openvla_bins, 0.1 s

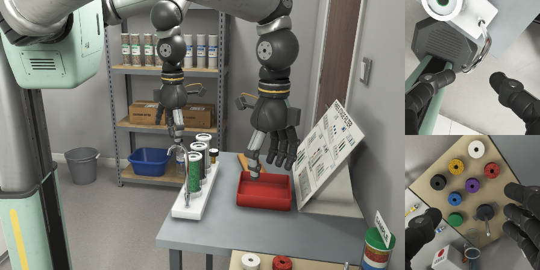R 135 63 685, 0 94 35, 71 -24 66, 65, tips 0 -42 145, 23 40 147, 0 40 146, -23 40 147. L -78 0 926, 0 94 34, 35 32 -88, 35, tips 0 27 145, 23 -102 130, 0 -26 147, -23 -102 129. Base. Camera 1429, 0 -94 -34

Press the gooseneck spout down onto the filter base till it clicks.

128 128 128 128 128 128 130 128 128 128 128 128 128 128 128 128 128 128 128 129 114 123 128 128 128 72 128 128 128 128 128 128 128 128 128 128 128 128 128 128 128
